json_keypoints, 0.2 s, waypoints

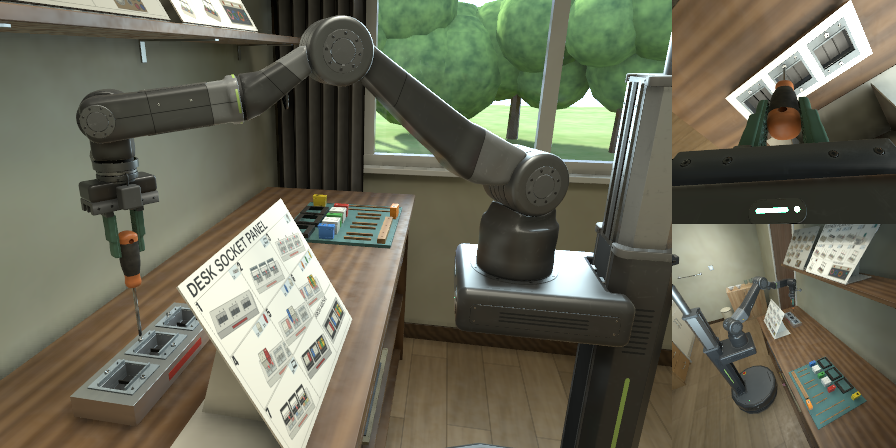R 733 269 231, 0 0 -100, -52 -86 0, 31. Base. Camera 216 979 541, 20 -93 -32, -98 -21 0
{"arm": {"points": [733.4, 268.9, 350.6, 746.6, 291.0, 230.7, 720.3, 247.6, 230.5]}, "base": [0.0, 0.0, 0.000]}

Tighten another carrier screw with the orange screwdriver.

{"arm": {"points": [734.2, 269.1, 345.1, 745.2, 287.0, 225.1, 723.1, 252.0, 225.0]}, "base": [0.0, -0.2, 0.000]}
